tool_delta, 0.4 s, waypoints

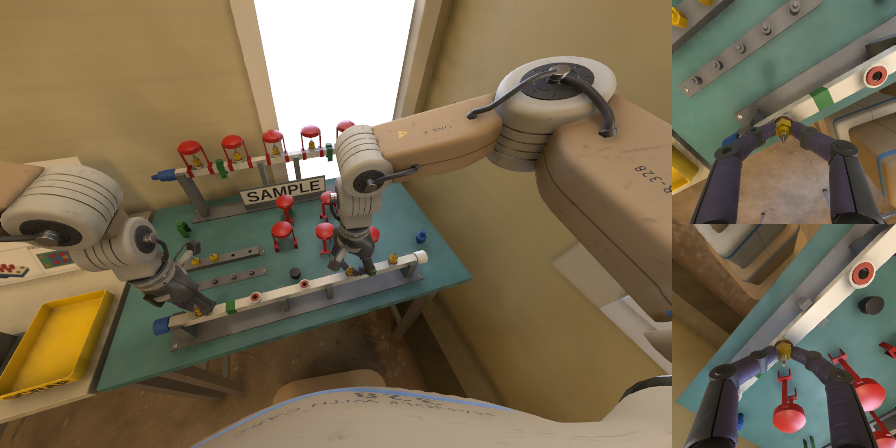R 36 480 276, 0 100 0, -84 0 54, 12, tips 0 -15 145, 0 14 146. L -295 482 179, 0 100 0, 98 0 -21, 12, tips 0 14 145, 0 -14 146. Base. Camera 587, 0 75 66, 100 0 0

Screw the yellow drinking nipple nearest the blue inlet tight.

R500500499500500499488t500519491i500471485 L500500500500500496503t500503500i500498500 B500500500
